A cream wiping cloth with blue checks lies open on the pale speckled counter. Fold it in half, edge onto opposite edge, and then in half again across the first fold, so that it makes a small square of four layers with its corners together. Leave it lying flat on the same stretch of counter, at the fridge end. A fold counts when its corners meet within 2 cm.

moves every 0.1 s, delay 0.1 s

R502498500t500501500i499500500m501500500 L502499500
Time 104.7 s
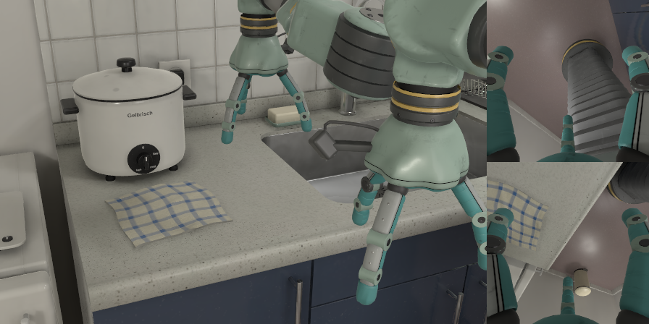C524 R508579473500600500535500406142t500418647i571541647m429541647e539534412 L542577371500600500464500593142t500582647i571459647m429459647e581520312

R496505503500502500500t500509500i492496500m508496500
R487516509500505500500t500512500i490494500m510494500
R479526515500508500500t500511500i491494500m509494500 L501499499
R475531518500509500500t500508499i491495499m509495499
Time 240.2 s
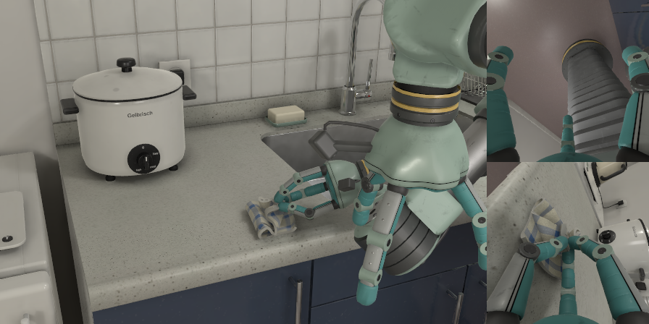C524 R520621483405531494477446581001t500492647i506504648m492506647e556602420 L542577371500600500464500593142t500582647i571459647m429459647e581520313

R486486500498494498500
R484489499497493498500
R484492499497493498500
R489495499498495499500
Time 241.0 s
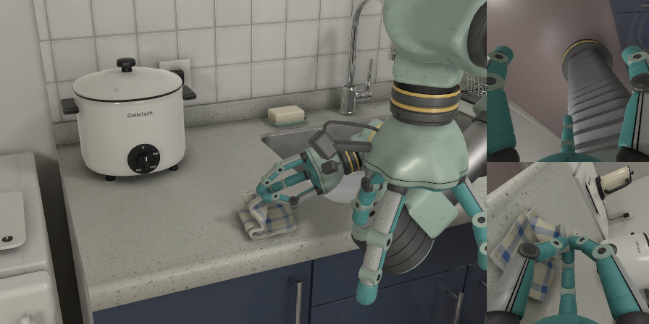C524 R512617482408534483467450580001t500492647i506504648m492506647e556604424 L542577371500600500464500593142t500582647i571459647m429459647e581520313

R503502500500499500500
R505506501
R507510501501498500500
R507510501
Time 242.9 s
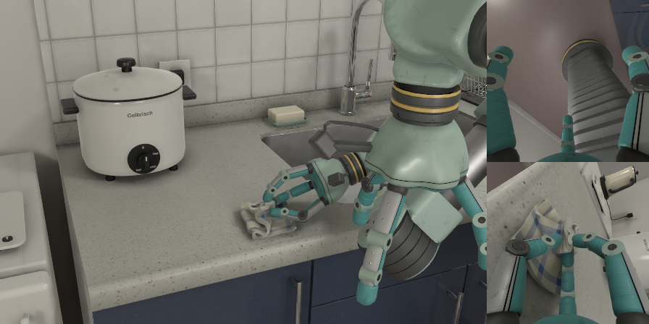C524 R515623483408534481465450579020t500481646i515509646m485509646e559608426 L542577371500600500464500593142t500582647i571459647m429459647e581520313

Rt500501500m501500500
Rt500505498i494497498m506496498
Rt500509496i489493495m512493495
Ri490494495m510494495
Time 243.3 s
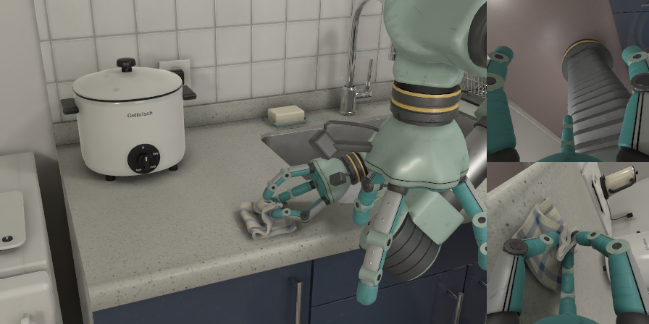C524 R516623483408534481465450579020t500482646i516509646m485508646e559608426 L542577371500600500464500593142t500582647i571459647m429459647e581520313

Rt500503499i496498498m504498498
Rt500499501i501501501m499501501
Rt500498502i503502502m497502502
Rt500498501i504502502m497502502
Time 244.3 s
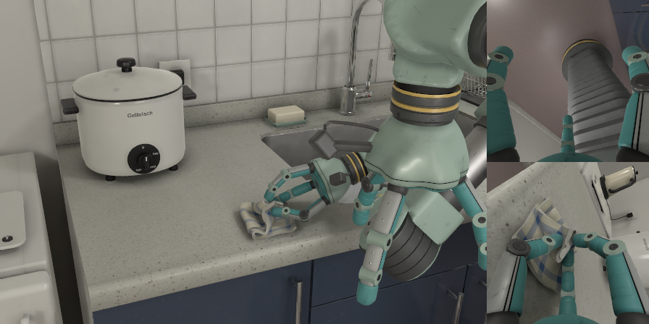C524 R516623483408534481465450579016t500483646i514508646m487508646e559608426 L542577371500600500464500593142t500582647i571459647m429459647e581520313

R504498500499499499500t500494501i505503501m494503501
R505497500t500489501i510506501m489506501
R506496501500500498500t500487500i511506501m488507501
R506495501
R507496501501500498500m495503500
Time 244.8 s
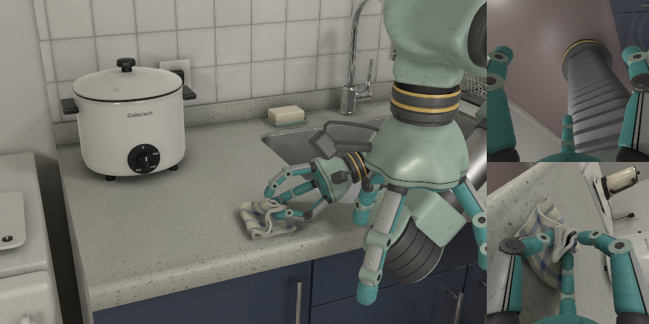C524 R517623484409536480464451579039t500471647i523514647m477514647e561611427 L542577371500600500464500593142t500582647i571459647m429459647e581520313

R509496502501500496500i502501500
R512496504501500494500
R516495505502500492500
R518494505502500490500
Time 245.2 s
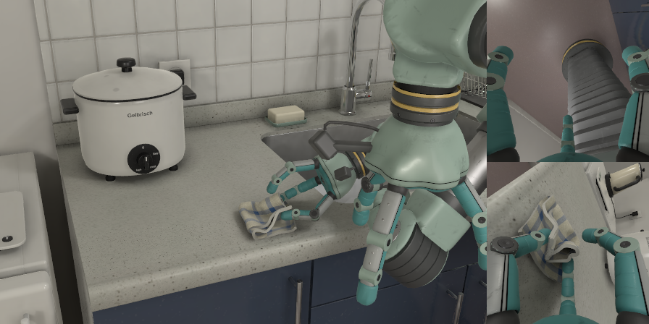C524 R520622484411541481461452579045t500469646i526515647m473515647e567616429 L542577371500600500464500593142t500582647i571459647m429459647e581520313

R519492505503500489500
R517487505503500486500
R513482505504500484500
R508476503504500481500
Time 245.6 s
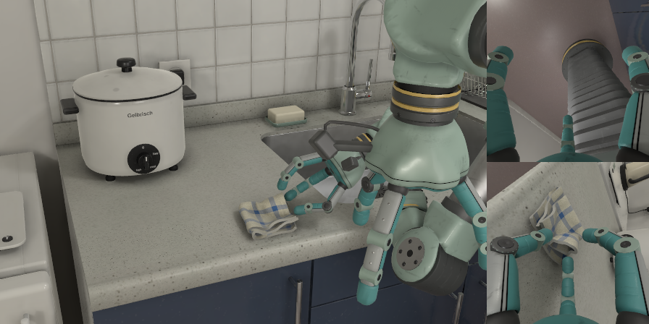C524 R526620486418555483454456577046t500469646i526515647m473515647e583629443 L542577371500600500464500593142t500582647i571459647m429459647e581520313

R505475501504500480500
R504483498503500485500
R503492497501499492500
R501499499500500500500
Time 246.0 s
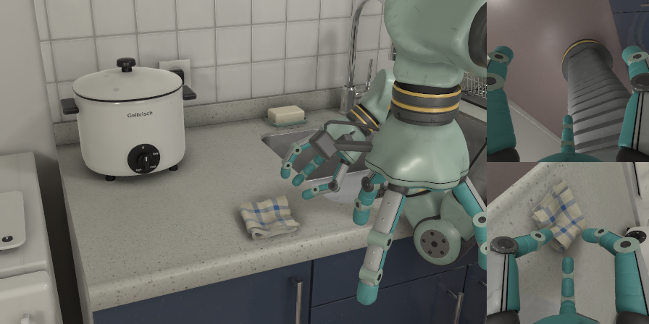C524 R528614487430570486446462575046t500469646i526515647m473516647e595632471 L542577371500600500464500593142t500582647i571459647m429459647e581520312

hold
hold
hold
hold
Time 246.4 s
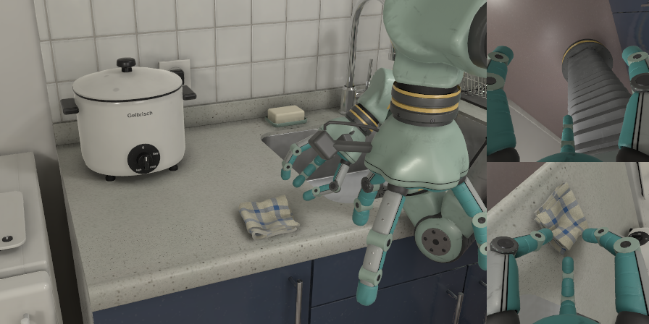C524 R528614486431571485446463576046t500469646i526515647m473516647e596632471 L542577371500600500464500593142t500582647i571459647m429459647e581520313

hold
R501495501e498497499 L502496500
R501489501e498491499 L502490500e499492500
R501480501e498482499 L502481500e499483501
R501471502e498474503 L501472501e500475501
R501465502e499470509 L501466502e500470501
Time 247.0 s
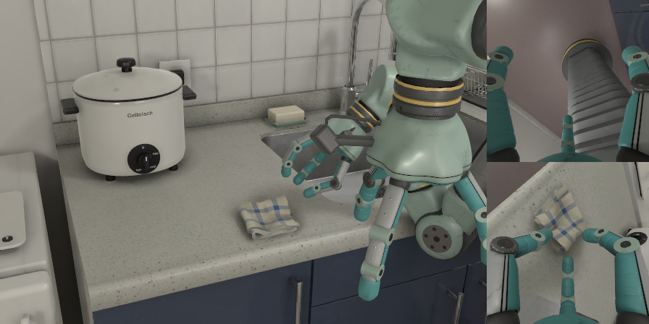C524 R528610486430570485446463576046t500469646i526515647m473516647e595627472 L542573370500600500464500593142t500582647i571459647m429459647e581514313

R501467501e499470506 L501467501e500470501
R501469500e498472501 L501469500e500472501
R501471498e498473497 L501472498e499474501
R501472498e498473496 L502473498e499475500
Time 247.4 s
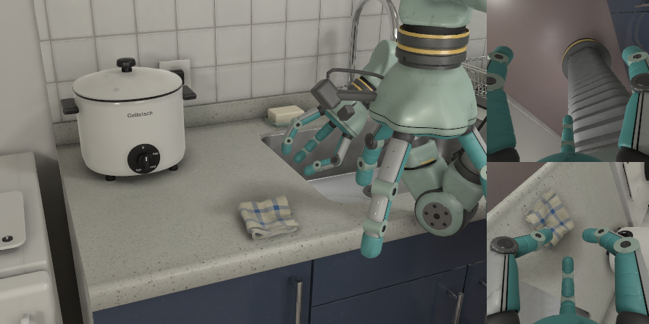C524 R528599487430570485446463576046t500469646i526515647m473516647e596617474 L542562372500600500464500593142t500582647i571459647m429459647e581504313

R501475499e498474492 L502475499e499476500
R501481500e498478485 L502481500e498481500
Re498487486
hold
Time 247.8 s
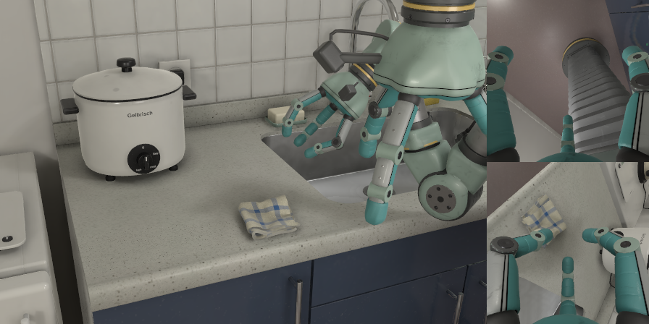C524 R528591487430570485446463576046t500469646i526515647m473516647e595609471 L542554371500600500464500593142t500582647i571459647m429459647e581497313

R502499499
hold
hold
hold
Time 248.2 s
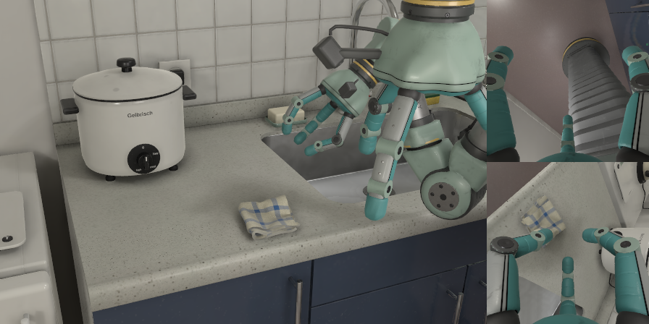C524 R528591487431570485446463576046t500469646i526515647m473516647e596609470 L542554371500600500464500593142t500582647i571459647m429459647e581497313

R497501498503497494500t500501500i498499500m501499500 L502498499
R493506496507493488500t500504500i495497500m504498500
R490510495509491483500
R490512495509490481500t500504500i496498500m504498500
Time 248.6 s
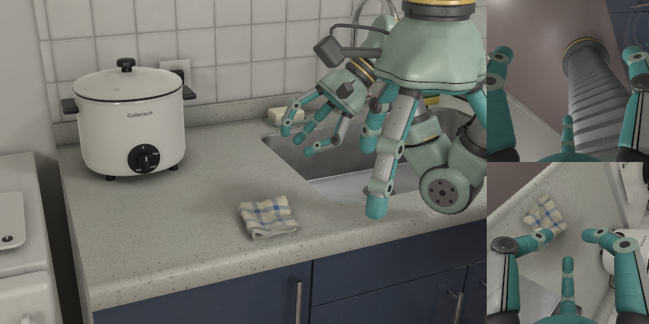C524 R526593486437577486440464571041t500471646i524514647m475514647e596607482 L542554371500600500464500593142t500582647i571459647m429459647e581497313

R491512494509490481500t500504500m503498500
R491511494509489481500t500505499i492495497m507496498
R491511494509489481500t500502500i499499500m502499500
R490512494508489482500t500504499i494496498m506496498
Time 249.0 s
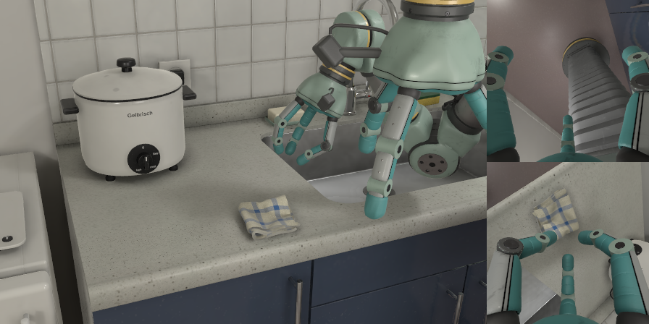C524 R523598484459590488424473559029t500476646i518511646m481511646e592596501 L542554371500600500464500593142t500582647i571459647m429459647e581497312

R491514494508491482500t500499501i503502501m498501501
R491518494507492483500t500499501
R492523494506494484500
R492528494505495485500
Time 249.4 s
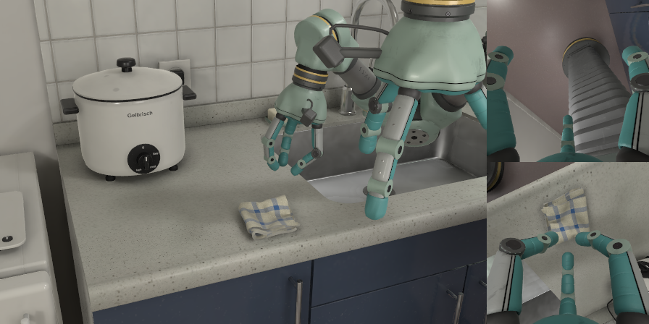C524 R520605482480598494414486549030t500476647i519511646m480511646e584587507 L542554371500600500464500593142t500582647i571459647m429459647e581497312

R492531493505496486500
R493531493505497487500
R496522495504498491500
hold
